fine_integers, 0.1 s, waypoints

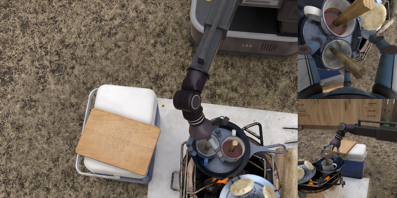R 133 816 460, -40 43 -81, 36 88 29, 116, tips 0 -66 147, 57 33 147, -57 33 147. Camera 181 1115 1896, 13 -30 -94, -99 -14 -9
13278,81563,45990,-3904,-25704,-5276,11604,0,-6619,14665,5722,3277,14677,-5723,3275,14677

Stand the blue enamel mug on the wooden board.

13295,81527,45990,-3888,-25552,-5366,9092,0,-5297,14667,4588,2602,14674,-4589,2601,14674
